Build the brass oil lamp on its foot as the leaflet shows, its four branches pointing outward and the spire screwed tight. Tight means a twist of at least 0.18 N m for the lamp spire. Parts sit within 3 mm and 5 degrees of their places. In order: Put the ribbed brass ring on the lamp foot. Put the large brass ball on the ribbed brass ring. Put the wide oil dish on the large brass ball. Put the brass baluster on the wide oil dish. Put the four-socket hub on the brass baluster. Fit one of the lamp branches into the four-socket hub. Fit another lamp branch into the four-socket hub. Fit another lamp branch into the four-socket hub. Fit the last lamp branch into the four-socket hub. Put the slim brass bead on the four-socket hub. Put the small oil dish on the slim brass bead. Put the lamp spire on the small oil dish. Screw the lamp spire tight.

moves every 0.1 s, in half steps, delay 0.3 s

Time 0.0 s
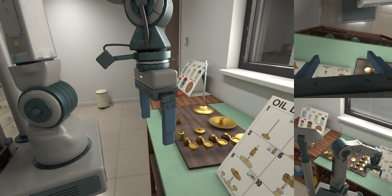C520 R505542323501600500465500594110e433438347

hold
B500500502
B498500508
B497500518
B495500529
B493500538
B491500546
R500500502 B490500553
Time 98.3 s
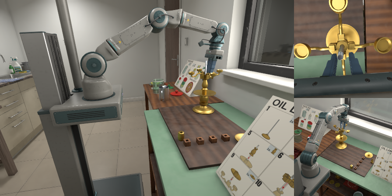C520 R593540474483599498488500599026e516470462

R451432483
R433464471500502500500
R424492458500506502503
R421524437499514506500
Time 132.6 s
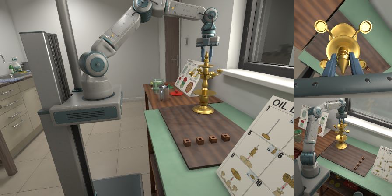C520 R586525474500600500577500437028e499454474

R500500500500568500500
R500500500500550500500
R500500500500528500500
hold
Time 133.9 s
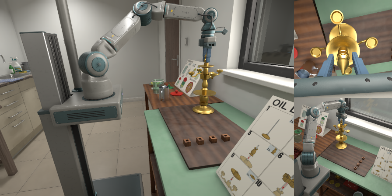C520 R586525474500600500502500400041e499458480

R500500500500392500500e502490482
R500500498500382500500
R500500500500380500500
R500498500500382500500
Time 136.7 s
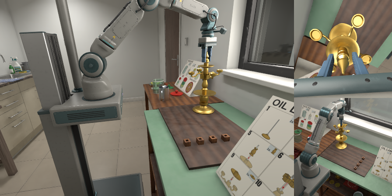C520 R586525473501600500429500430041e504450447

R500500500500410500500
R500500500500430500500
R498500500500450500460
R498500500500474500500
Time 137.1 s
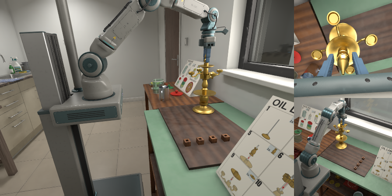C520 R587525473500600500498500400041e506450443

hold
R500500500
hold
hold
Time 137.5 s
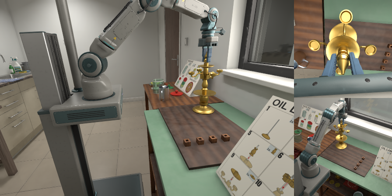C520 R587525473501600500528500404028e506451441

R500500500500528500500
R500500500500558500500
R500500500500588500500
R500500500500608500500
R500500500500618500500
R500500500500618500500
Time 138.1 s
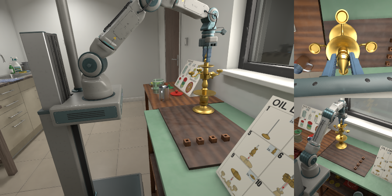C520 R587525473500600500510500400028e506450442

R500500500500618500500
R500500500500620500500
R500500500500620500500
R500500500500620500500
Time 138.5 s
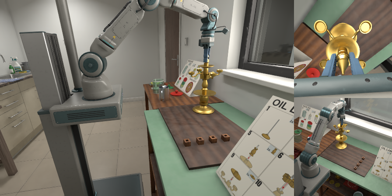C520 R587525473500600500437500423028e505449446

R500500500500620500500
R500500500500620500500
R500500500500618500500
R500500500500618500500
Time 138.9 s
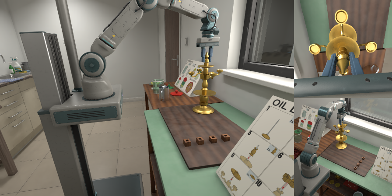C520 R587525473501600500400501495028e503449451

R500500500500620502500e494506532
R500500500500620502500
R500500500500618500500
R500500500500618500500
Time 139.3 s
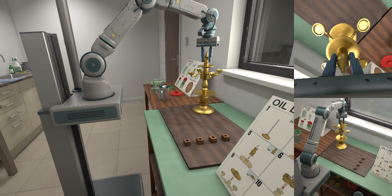C520 R587525473501600500429500571028e502449455

R500500500500620500500
R500500500500620500500
R500500500500620500500
R500500500500620500500
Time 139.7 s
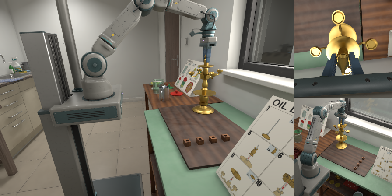C520 R586525474501600500505499600028e501450461

R500500500500618502500
R500500500500618502500
R500500500500620500500
R500500500500620500500
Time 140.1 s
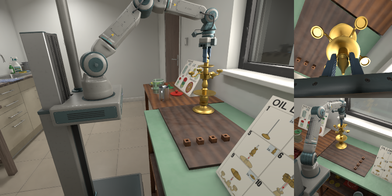C520 R586525474501600500578499562028e500451466

R500500500500620500500e496516532
R500500500500618502500
R500500500498618501500
R500500500498616501500
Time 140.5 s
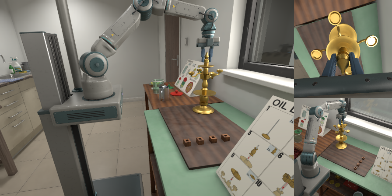C520 R586525474501600501599500484028e499453471

R500500500500606500500
R500500500500590500500
R500500500500570500500
R500500500500550500500
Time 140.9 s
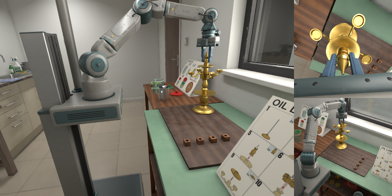C520 R586525474500600500555500416028e499457477

R500500498500526500500
R500500498500510500500
hold
hold
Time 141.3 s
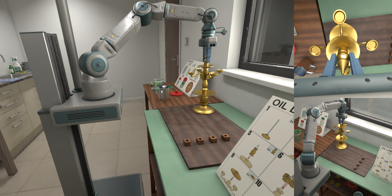C520 R586525474500600501506501400028e499458479

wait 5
R500500498500500500513
hold
hold
hold
